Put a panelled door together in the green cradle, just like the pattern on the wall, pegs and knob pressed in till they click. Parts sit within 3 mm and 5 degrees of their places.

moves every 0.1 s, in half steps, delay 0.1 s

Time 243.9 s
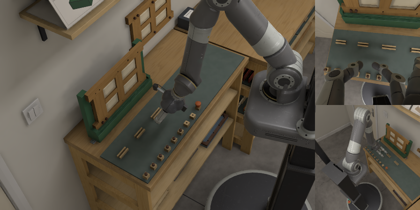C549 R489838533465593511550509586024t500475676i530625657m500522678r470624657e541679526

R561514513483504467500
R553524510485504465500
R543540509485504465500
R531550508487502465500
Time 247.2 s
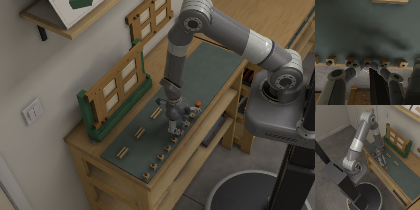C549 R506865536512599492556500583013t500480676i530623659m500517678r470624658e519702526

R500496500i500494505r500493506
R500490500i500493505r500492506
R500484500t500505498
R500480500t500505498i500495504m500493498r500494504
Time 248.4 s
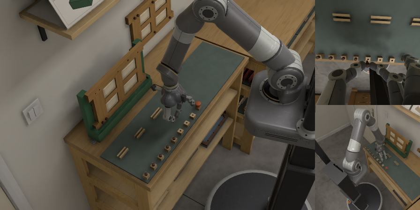C549 R497845540502600498555501583008t500483675i530604672m500514677r470601673e532686520

R460504519520496530500i500494503
R462512519522496532500i500495502r500497502
R462516519524498532500
R464518519524498532500
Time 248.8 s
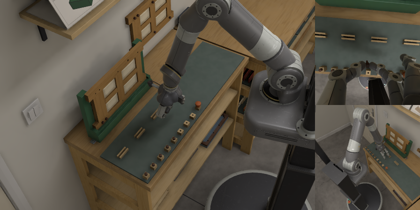C549 R487846545480597512553500585007t500483675i530596675m500514677r470596676e531686521

R465518517524496532500
R464518519524496532500
R462518519526498532500e458548501
R464520519526498530500e451558488
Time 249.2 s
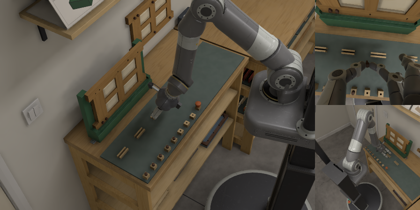C549 R479849550459587527551497586007t500483675i530595676m500514677r470596676e525694524

R464520519526498530500
R464520521526498530500
R464520521528500530500
R462520521528500530500
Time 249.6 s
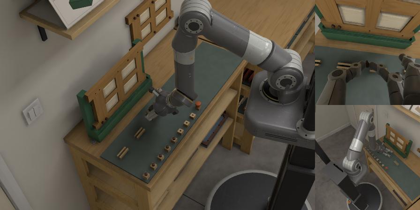C549 R470853555441569541551492586007t500483675i530595676m500514677r470596676e514708521

R462518519528500530500
R462516523530502528500
R464516523530502528500
R462516523528502528500
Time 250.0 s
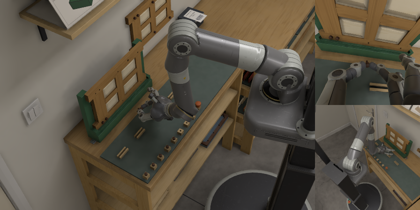C549 R461855560429546554554486583007t500483675i530595676m500514677r470596676e505728515

R462514523526502528500
R464510523524502526500
R466508523520502522500
R470506522515502515500
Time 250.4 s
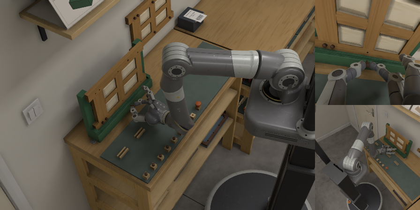C549 R453857565423521561558482580007t500483675i530595676m500514677r470596676e501746512

R477504516509502509500
R485502511
R491502507
hold
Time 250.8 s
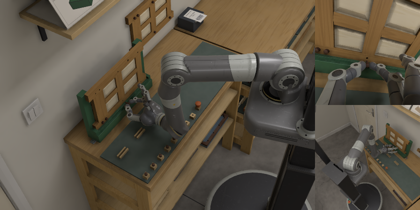C549 R448858568423513562560481578007t500483675i530595676m500514677r470596676e501751512

hold
hold
R498498502
R496498504
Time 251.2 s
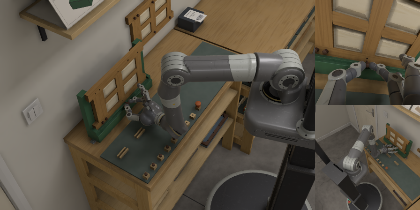C549 R447858568423513562560481578007t500483675i530595676m500514677r470596676e501751513

R493498508
R493496508
R491496507
R491500507
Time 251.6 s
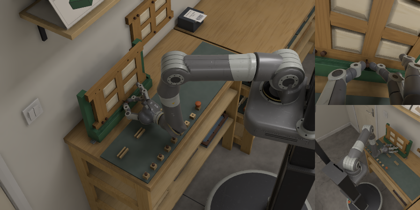C549 R446857570423513562560481578007t500483675i530595676m500514677r470596676e501750513

R494502506
R496500504
hold
hold
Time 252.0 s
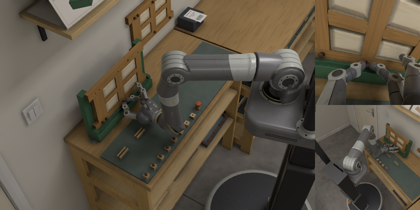C549 R445857571423513562560481578007t500483675i530595676m500514678r470596676e501750514

hold
R498500502
R494500504t500507497i500499500m500488495r500499500
Rt500502499i500499500m500496498
Rt500499500i500501500m500501500r500501500
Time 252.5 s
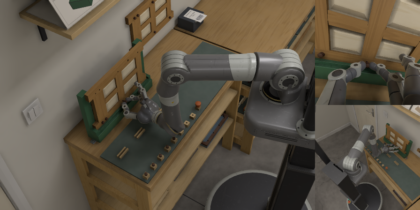C549 R444857571423513562560481578008t500483675i530595676m500514677r470595676e501750514

Rt500498500i500501500m500502500r500501500
R500500500
R513500491
R525500482t500499501i500529481m500497501r500529481
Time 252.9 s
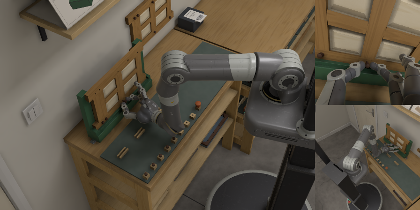C549 R445857570423513562560481578012t500481675i530596676m500517678r470596676e501750514

R519500485m500496501
Rm500496500
Rt500499500m500494499
Rm500494500
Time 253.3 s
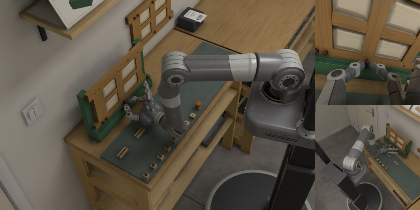C549 R447857569423513562560481578009t500480676i530624657m500512678r470624658e501750513

Rm500495500
Rt500503499m500498499
Rt500508498i500496504m500492496r500497503
Rt500505500i500501500m500499500r500500499
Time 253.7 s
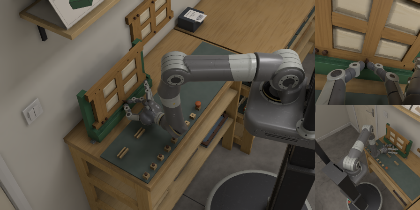C549 R447857569423513562560481578001t500482675i530624657m500507677r470624657e501750513

Rm500500501r500500499
Rt500503501r500502498
R500500502t500504500i500501499
R498500504t500505500
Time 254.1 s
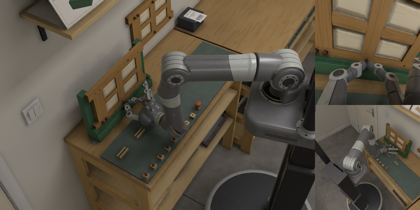C549 R447857569423513562560481578000t500486676i530624658m500507678r470625656e501750513

R492500505t500505500
R487500509t500503499i500499500m500495498r500497503
R483498513t500503498i500498502m500491496r500494506
R483498515i500497502r500493506
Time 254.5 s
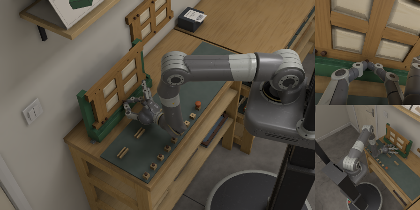C549 R446858570423513562560481578000t500488676i530620661m500507678r470623658e501751513

R481498515t500504498i500499501m500491497r500496504
R479498514
hold
Ri500500499r500500499
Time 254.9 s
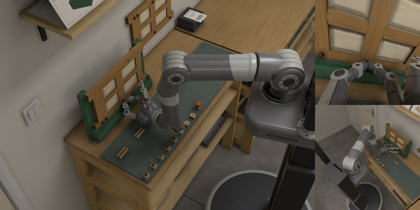C549 R444857571423513562560481578000t500488675i530618663m500507678r470618663e501751514

Ri500499500r500498501
Ri500499500r500497502
Rt500503499i500498502m500493498r500497503
R492498505t500501500i500499501m500498500r500500501
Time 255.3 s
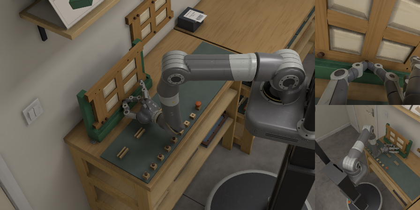C549 R444857571423513562560481578000t500488675i530617663m500507678r470616664e501751514

R500498500t500499500i500500501m500501500r500501499
R515498489496500498500t500498500i500501499m500502500r500502498
R530498478492498493500t500496500m500503500r500501499
R545496469489498489500t500491500i500503497m500510500r500506495
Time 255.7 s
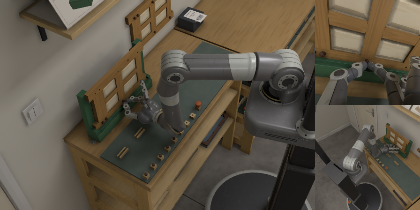C549 R448857569423517561559482579000t500486675i530617664m500509678r470613667e501748513

R549494468483498483500t500489500i500506496m500513500r500508493
R547492466478498478500i500506495r500509493
R547490466474498474500i500505496
R547488466474498472500r500508494
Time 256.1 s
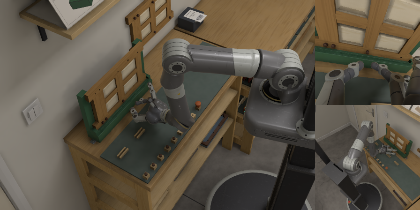C549 R458856561426538556555485582022t500476675i530622659m500521678r470619662e504732514

R547486466472498472500t500499501i500502498
R545486463472500472500r500504496
R545484463472500472500
R543484461472500472500
